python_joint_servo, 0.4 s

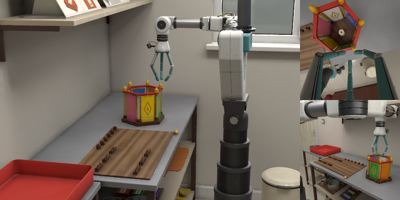R joints 105 84 -102 90 -89 89 -41, 458 -518 231, 2 1 -100, -68 -73 -2, 33, tips 0 -23 199, 20 11 200, -20 12 200. Torso joints 365. Base. Camera -195 1854 793, 28 -92 -27, -96 -29 -1
arm.servo_j([1.826, 1.470, -1.785, 1.573, -1.552, 1.558, -0.721])
arm.gripper.move(0.033)
arm.move_thumb(0.000, -0.023, 0.199)
arm.move_index(0.020, 0.011, 0.200)
arm.move_middle(-0.020, 0.012, 0.200)
torso.move(0.365)
base.move(0.000, 0.000, 0.000)

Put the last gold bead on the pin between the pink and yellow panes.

arm.servo_j([1.736, 1.608, -1.826, 1.960, -1.636, 1.343, -0.037])
torso.move(0.360)
